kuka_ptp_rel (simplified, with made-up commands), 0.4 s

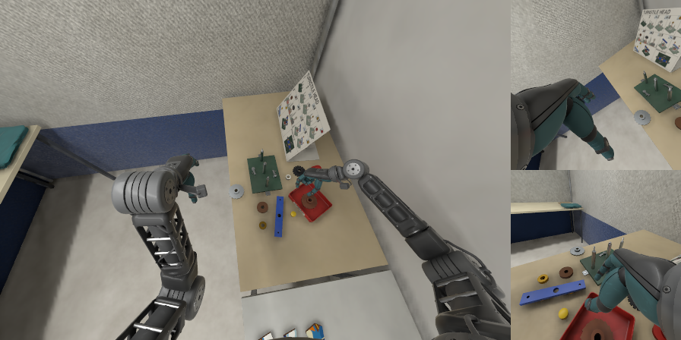R joints 9 49 -23 93 91 -62 -27, 453 -259 140, -31 36 -88, 76 65 0, 27, tips 15 18 124, 15 76 125, 6 44 74, -10 40 66. L joints 17 -7 -15 134 -13 -116 7, 451 140 380, 0 0 -100, -100 0 0, 96, tips 15 12 123, 21 -106 124, 4 -106 125, -13 -107 122. Torso joints 552. Base. Head -9 63. Camera 222 -10 847, 45 -7 -89, -15 -99 0

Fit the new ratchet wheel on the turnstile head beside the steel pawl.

R: PTP_REL {A1 3.33, A2 -6.77, A3 -6.05, A4 6.43, A5 -18.75, A6 7.51, A7 24.64}
R: GRIP(26.7)
